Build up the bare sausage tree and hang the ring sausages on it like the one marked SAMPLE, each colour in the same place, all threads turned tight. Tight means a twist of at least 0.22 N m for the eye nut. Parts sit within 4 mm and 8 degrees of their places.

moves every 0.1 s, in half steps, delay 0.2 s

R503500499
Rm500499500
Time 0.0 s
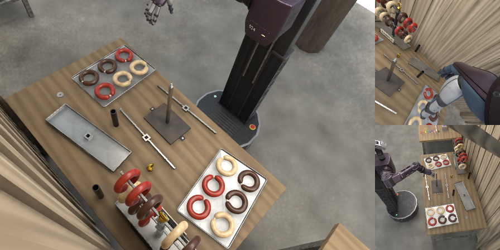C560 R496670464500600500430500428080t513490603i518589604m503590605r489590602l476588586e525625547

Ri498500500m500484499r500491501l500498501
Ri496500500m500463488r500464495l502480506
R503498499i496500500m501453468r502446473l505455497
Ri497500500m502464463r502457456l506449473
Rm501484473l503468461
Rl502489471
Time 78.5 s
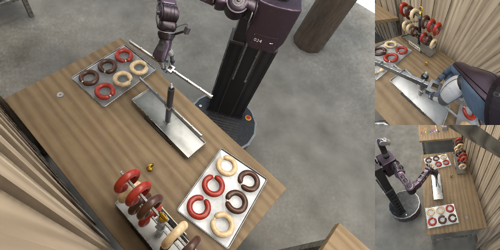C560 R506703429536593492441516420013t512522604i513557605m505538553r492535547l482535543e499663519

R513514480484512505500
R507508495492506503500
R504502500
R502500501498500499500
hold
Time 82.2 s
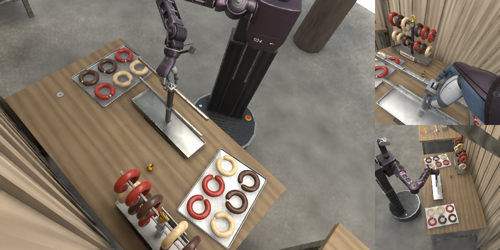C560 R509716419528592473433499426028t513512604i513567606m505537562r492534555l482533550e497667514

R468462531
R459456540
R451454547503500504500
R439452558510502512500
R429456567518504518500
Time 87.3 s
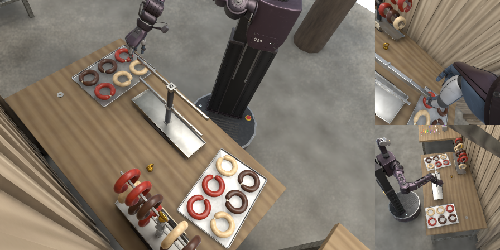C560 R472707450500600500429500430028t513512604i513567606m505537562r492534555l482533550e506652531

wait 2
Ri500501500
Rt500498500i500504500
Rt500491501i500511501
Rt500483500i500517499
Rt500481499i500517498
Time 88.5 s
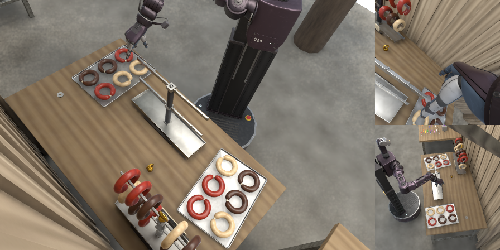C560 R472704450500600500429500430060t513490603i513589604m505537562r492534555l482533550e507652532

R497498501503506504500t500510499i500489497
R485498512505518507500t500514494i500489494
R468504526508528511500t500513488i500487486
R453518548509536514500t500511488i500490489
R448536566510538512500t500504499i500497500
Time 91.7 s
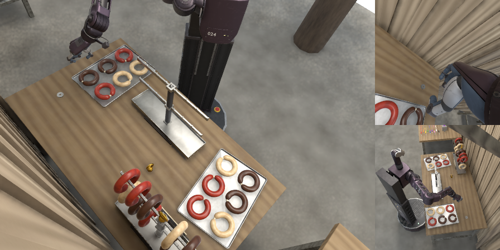C560 R410726450491599508415496448028t513511590i513567592m505537562r492534555l482533550e445652519

B502466516
B502473513
B501481509
B500489505
hold
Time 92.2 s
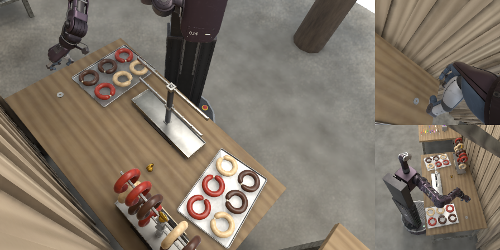C560 R394726439490599507419496442028t513511590i513567592m505537562r492534555l482533550e425652510

hold
hold
hold
hold
hold
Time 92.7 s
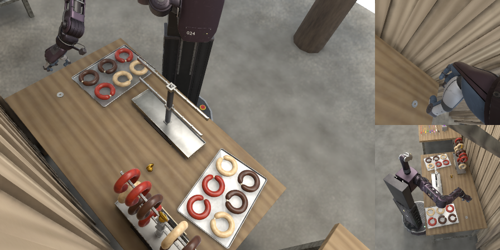C560 R393725438490599507419496441028t513511590i513567592m505537562r492534555l482533550e422652509

hold
hold
R501500498500502500500
R497508501499508502500
R487530503498520504500
R474554507498532504500
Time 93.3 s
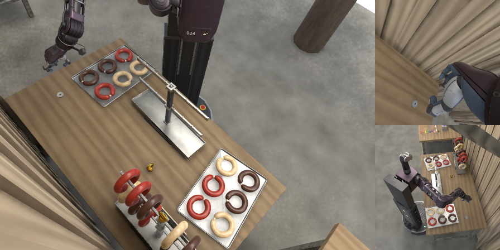C560 R392726438490599507419496442028t513511590i513567592m505537562r492534555l482533550e422652509

R461582511498538504500
R451602517496540503500
R448614523496538503500
R450616528495534502500
R455618535493532496500
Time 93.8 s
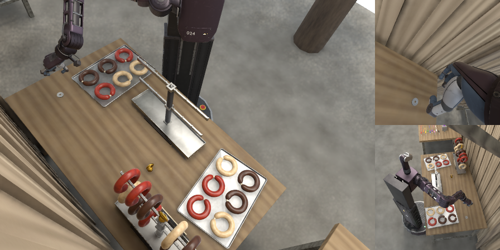C560 R385740440490599508407493463028t513511590i513567592m505537562r492534555l482533550e419659501

R462616539490532493500
R472610537489530490500
R480598530489528490500
R490566520493520492500
R497534510496510495500
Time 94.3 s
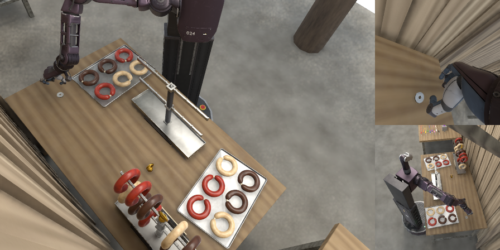C560 R375765447494600504401495487028t513511590i513567592m505537562r492534555l482533550e416672487

hold
hold
R503500499
hold
hold
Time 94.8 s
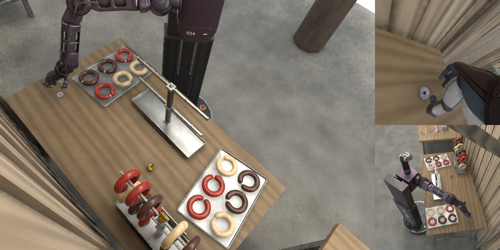C560 R373777450500600500400500499028t513511590i513567592m505537562r492534555l482533550e417677482

R503508499
R504520500501502498500
R503538499
R502552501
R502556501
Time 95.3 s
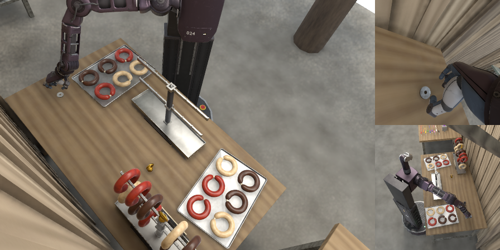C560 R373779450500600500400500498028t513511590i513567592m505537562r492534555l482533550e417678481

R502552501
R503536499
R503524499
hold
hold
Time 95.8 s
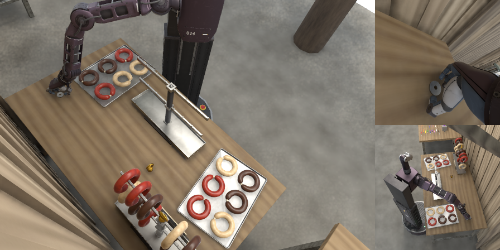C560 R373791450501600500400501499028t513511590i513567592m505537562r492534555l482533550e419688474

Rt500504500i500495500
hold
hold
Rt501504500i501496501
Ri500496501
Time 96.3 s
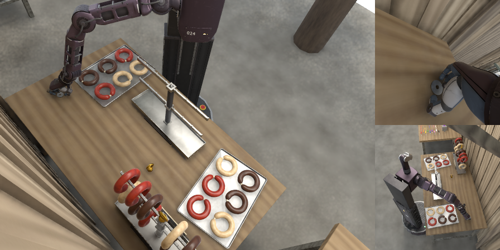C560 R373792450500600500400500499025t513513590i513564591m505537562r492534555l482533550e420689473

Rt501501500i501496501
Rt500497500i500496501
Ri500496501
Ri500496501
Ri501496501
Ri501496501
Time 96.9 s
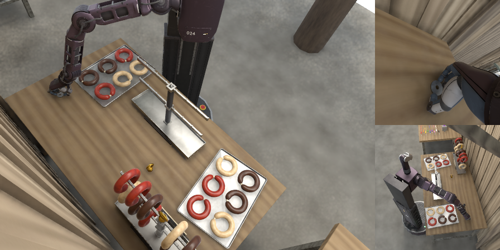C560 R373792450500600500400500500020t513515590i514559591m505537562r492534555l482533550e420689474

Ri501496501
Ri500496501
Ri500496501
Rt500501500i500499500
Rt500504500i500498499m500500497r500500498l500500498
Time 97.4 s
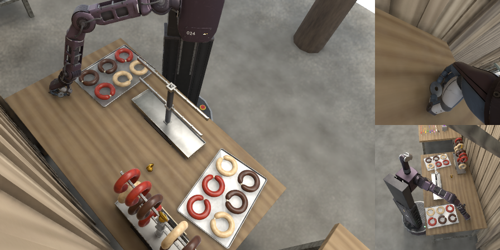C560 R373792450500600500400500499018t513514590i515553591m505537562r492534555l482533550e420689474

hold
Rt500504500i500496499r500500497l501500498
Rm500500497l501500498
Rr500500498
R502504501
Rm500500497r500500498l500500498
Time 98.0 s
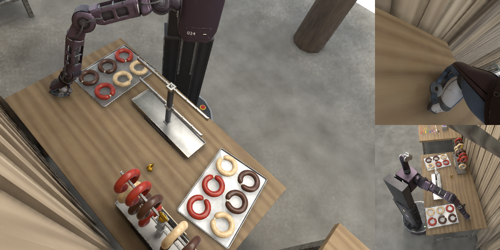C560 R373792450500600500400500499017t513516591i515554591m505537559r492534552l483533548e420689474

hold
R502502501
R502496501r499501498l500501499
R502488501
R502472501
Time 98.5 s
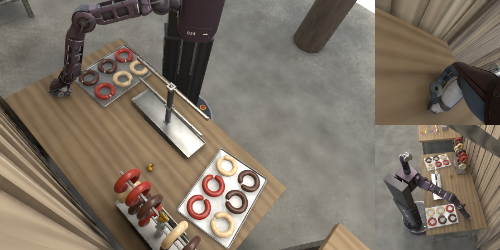C560 R373792450501600500400501499016t513516591i515554592m505537555r492534550l482533545e420689474

R505456498501498498500
R514436494502494492500r500501499l500501499
R529422488504488484500
R548418477505478478500
R565422470504464475500
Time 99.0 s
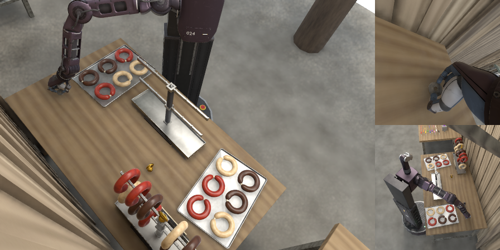C560 R374783450504600501400504497016t514516591i515554592m506537555r491535548l482535544e418682478

R576428465502450474500e498452557
R580432462497442476500
R588434460494438477500
R595432459491436478500
R606428456490436477500
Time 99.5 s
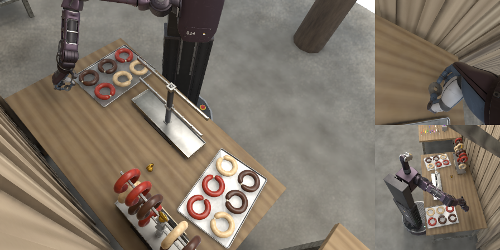C560 R389767443520598507407521468016t514516591i515554592m506537555r491536548l482535544e416669492

R611424454487436477500
R616424454487438477500
R620424454486438479500e504490518
R622426455485440481500e503498513
R624424456485440481500e500506504
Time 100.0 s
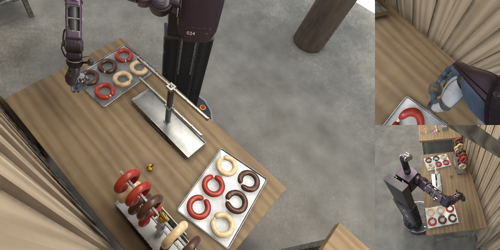C560 R416747432532594512444529422016t514516591i515554592m506537555r491536548l482535544e418660499

R624424460484442483500e498510495
R626424461482442482500e496518487
R627426464481440484500t499502498i501495498
R627426467480438485500
R627428471480438487500
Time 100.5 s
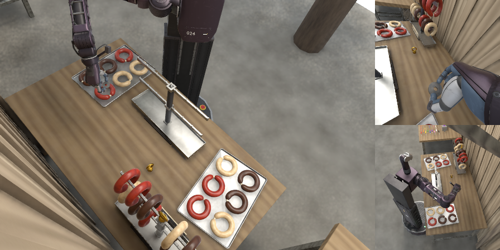C560 R444730423538591517491522403016t514516591i515554592m506537555r491536548l482535544e418661500

R627430476479438489500
R623436480478438491500
R618440484477436493500
R609446489478436495500
R602452494479438498500
